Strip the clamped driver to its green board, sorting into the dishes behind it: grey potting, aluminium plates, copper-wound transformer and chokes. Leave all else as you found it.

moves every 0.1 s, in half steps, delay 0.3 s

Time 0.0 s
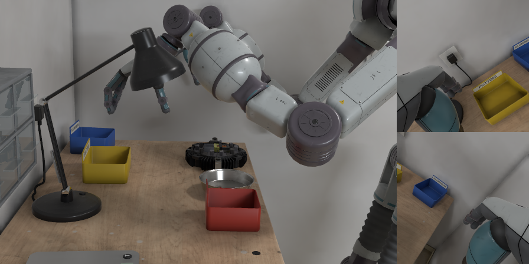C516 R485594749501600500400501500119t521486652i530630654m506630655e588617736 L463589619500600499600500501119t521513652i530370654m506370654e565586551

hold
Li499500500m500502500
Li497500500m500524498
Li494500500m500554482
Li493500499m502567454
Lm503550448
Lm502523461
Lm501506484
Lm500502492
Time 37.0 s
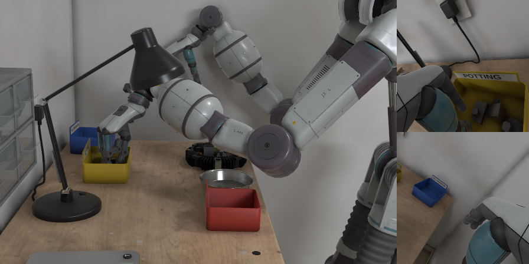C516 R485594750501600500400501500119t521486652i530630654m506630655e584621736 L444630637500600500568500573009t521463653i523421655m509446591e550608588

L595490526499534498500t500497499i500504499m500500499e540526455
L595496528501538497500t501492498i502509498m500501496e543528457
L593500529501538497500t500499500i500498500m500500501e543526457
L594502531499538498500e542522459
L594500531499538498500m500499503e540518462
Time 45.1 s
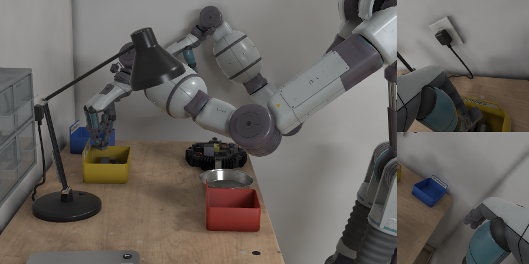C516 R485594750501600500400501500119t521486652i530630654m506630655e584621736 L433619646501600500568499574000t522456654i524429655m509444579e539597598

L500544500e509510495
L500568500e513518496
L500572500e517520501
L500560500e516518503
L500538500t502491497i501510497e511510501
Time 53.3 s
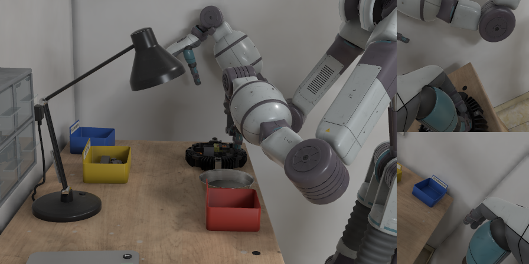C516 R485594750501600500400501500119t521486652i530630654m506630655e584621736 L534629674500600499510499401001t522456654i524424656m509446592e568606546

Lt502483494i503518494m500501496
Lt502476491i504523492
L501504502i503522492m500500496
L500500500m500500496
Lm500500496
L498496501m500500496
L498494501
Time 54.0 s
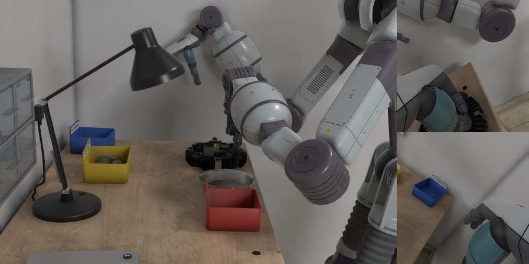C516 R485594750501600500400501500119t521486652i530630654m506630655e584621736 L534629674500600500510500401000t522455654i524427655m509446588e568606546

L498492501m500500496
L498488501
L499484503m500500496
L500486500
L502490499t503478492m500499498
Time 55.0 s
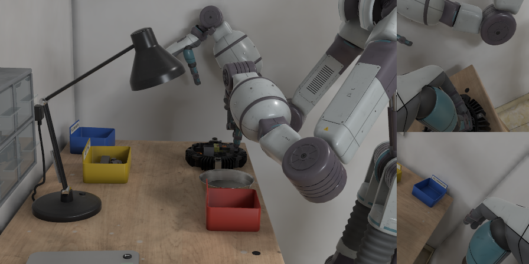C516 R485594750501600500400501500119t521486652i530630654m506630655e584621736 L534626674500600500510500401000t521454653i524426655m509445579e567605546

L451456491500486500500t503483495i503516495
L424472485500474500500t503484495i503515495
L412484480500466500500t502485495i502515495
L414492480500464500500t502486495i501514495
L414496481500464500500
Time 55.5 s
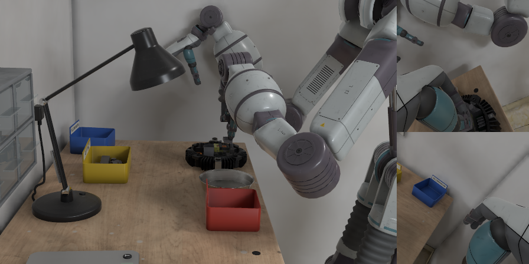C516 R485594750501600500400501500119t521486652i530630654m506630655e584621736 L524618673500600500521500402000t522454654i524426655m509444579e562602547

L417500483498462501500t502487496i502513496
L414502481498462501500
L414502481499462503500
L415500483501462502500
L415500483501462502500
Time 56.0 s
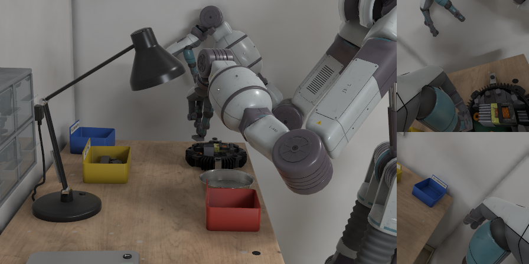C516 R485594750501600500400501500119t521486652i530630654m506630655e584621736 L504617668501600500549499413000t522455653i524426655m509444579e560601548

L414502481499462503500
L414502481499464503500
L415502483499464503500
L415502483499462503500
L415500483499462503500
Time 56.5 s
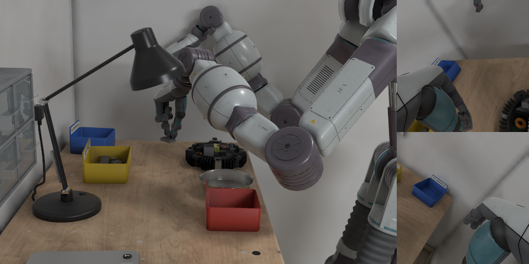C516 R485594750501600500400501500119t521486652i530630654m506630655e584621736 L480617663501600500576499435000t522455653i524426655m509444579e556602554

L414502481499462503500
L412502480499464503500
L412506482498468501500
L426510484498478501500
L444512489499488503500e482486516
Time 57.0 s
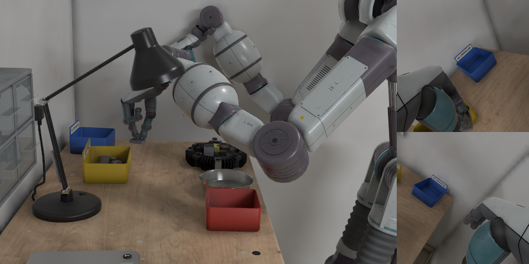C516 R485594750501600501400501500119t521486652i530630654m506630655e584621736 L457617658501600500594499465000t522455653i524426655m509444579e550601564

L470508493
hold
hold
hold
L501516502
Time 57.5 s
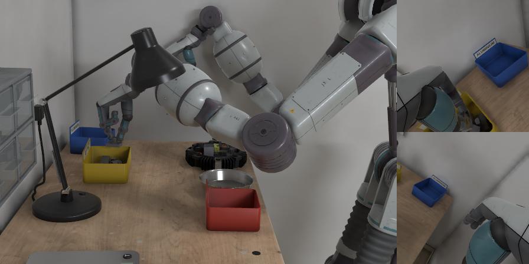C516 R485594750501600500400501500119t521486652i530630654m506630655e584621736 L442618655501600500598499479000t522455653i524426655m509444579e544597570

L501530502
L503544501
L501544502501500502500
L503538501
L502526499t502490497i501510497
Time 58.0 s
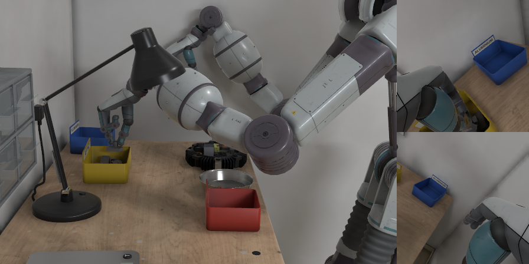C516 R485594750501600500400501500119t521486652i530630654m506630655e584621736 L443624655500600500598500478000t522455653i524426655m509444579e546599571

L499518498t500496499i500502500
Lt500499499i500498500
hold
L497510497t500499499i499496500
Li499495501
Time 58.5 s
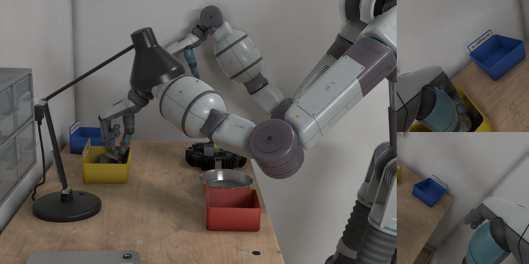C516 R485594750501600500400501500119t521486652i530630654m506630655e584621736 L443629656499600500598501478001t521458654i524428655m509444579e548602571

Lt500500499i499493501
Lt500502500i498490502
Li498488502
Li498487502
Li498486502
Li498486503
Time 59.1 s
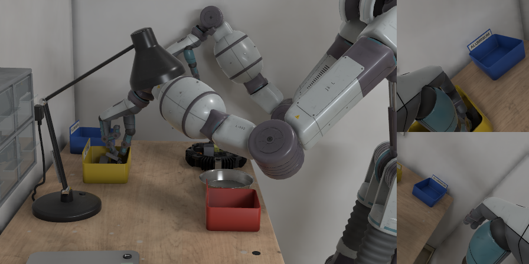C516 R485594750501600500400501500119t521486652i530630654m506630655e584621736 L443630656499600500598501478004t521460653i524427653m509444579e548602571

Li498486503
hold
Li500502500
Lt500502500i501508499m500501505
Lt500501500i501510499m500502509
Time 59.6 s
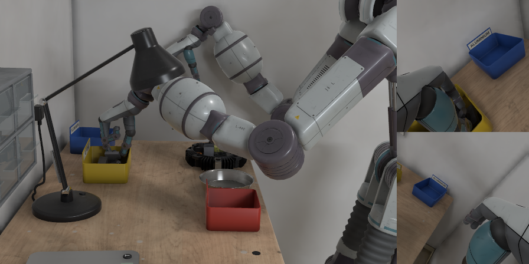C516 R485595750501600500400501500119t521486652i530630654m506630655e584622736 L443631656500600500598500478012t521461654i522413656m509444579e549602571

Lm500502509
L502502499m500500506
Li500502500m499499504
Lm500500503
Lm500500503
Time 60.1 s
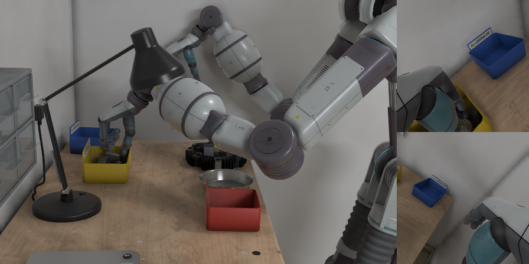C516 R485594750501600500400501500119t521486652i530630654m506630655e584621736 L443630655500600500598500478008t521462654i523420655m509446587e548602571

L501500502
hold
hold
Lm500500501
L500488500
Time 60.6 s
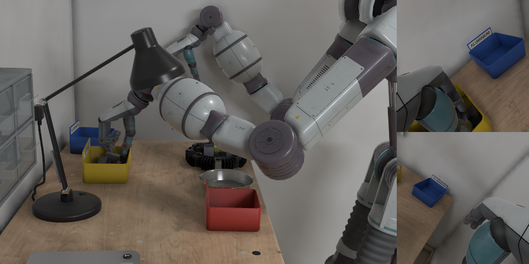C516 R485594750501600500400501500119t521486652i530630654m506630655e584621736 L443630656500600500598500478007t521462654i523422655m509446592e549602571

L500464500
L520450502500506500500
L552452506500518500500
L574468508499528498500e515498455
L574482508499534498500e516496453
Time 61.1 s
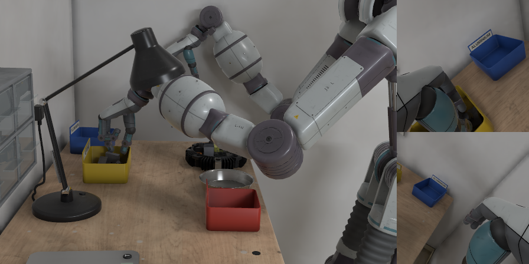C516 R485594750501600500400501500119t521486652i530630654m506630655e584621736 L443625656500600500598501478007t521462654i523422655m509446593e547600570

L568494510499538498500
L566500510501540497500
L568502508501538497500
L568500508502538499500
L568500508501538497500
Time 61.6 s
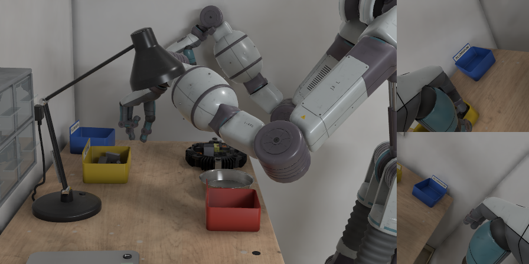C516 R485594750501600500400501500119t521486652i530630654m506630655e584621736 L460619658499600499589500454007t521462654i523422655m509446593e551600561

L568502508499540498500
L568502510499540498500
L568500510501538497500
L566500508501538497500
L566502508501538497500
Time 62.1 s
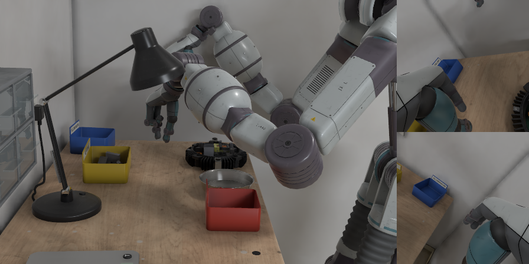C516 R485594750501600500400501500119t521486652i530630654m506630655e584621736 L480619660499600499564500423007t521462654i523422655m509446593e557599550

L568502510501538497500
L568502510499540498500
L568500510499540498500
L568500508501538497500
L568502510501538497500
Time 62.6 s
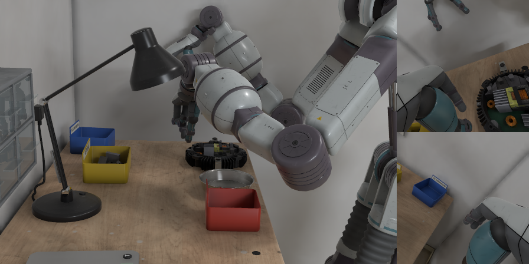C516 R485594750501600500400501500119t521486652i530630654m506630655e584621736 L498619663499600500534500406007t521462654i523422655m509446593e559598544

L566504510499538498500
L568506510499538498500
L575510510499538498500
L568518510499532498500
L553528508499518498500
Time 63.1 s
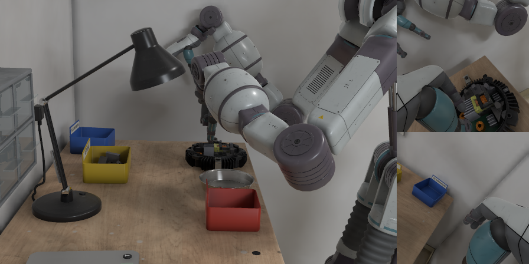C516 R485594750501600500400501500119t521486652i530630654m506630655e584621736 L515619665499600500502500400007t521462654i523422655m509446593e560597543

L533526504501508497500
L515514501
hold
hold
hold
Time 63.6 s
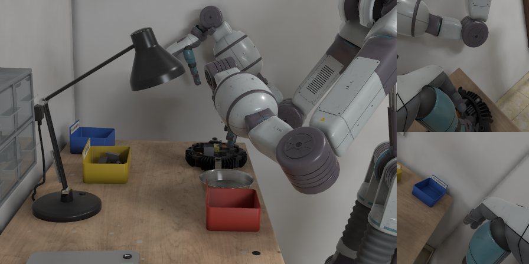C516 R485594750501600500400501500119t521486652i530630654m506630655e584621736 L531624667500600500479500402007t521462654i523422655m509446593e562599542

hold
hold
L497500499
hold
hold
hold
